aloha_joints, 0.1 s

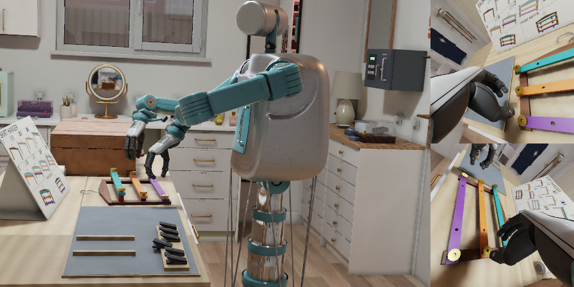R joints 39 48 -38 93 77 -65 -34, 487 -252 109, 0 0 -100, 54 84 0, 34, tips 15 22 125, 23 71 125, 7 71 125. L joints 76 14 -101 106 42 -106 132, 418 65 105, 0 0 -100, -79 -61 0, 34, tips 15 -22 124, 24 -71 125, 6 -71 125. Torso joints 410. Base. Camera 559 2048 530, -16 -97 -15, -99 16 5
[1.327, 0.245, -1.767, 1.854, 0.732, -1.851, 2.297, 0.35, 0.015, -0.022, 0.124, 0.024, -0.071, 0.125, 0.006, -0.071, 0.125, 0.676, 0.833, -0.656, 1.616, 1.345, -1.137, -0.599, 0.35, 0.015, 0.022, 0.125, 0.023, 0.071, 0.125, 0.007, 0.071, 0.125, 0.410, 0.000, 0.000, 0.000]

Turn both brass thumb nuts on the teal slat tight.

[1.352, 0.195, -1.746, 1.694, 0.814, -1.854, 2.351, 0.35, 0.015, -0.022, 0.125, 0.024, -0.071, 0.125, 0.006, -0.071, 0.125, 0.772, 0.756, -0.680, 1.460, 1.398, -1.204, -0.775, 0.35, 0.016, 0.022, 0.125, 0.023, 0.071, 0.125, 0.006, 0.071, 0.125, 0.410, 0.000, 0.000, 0.000]
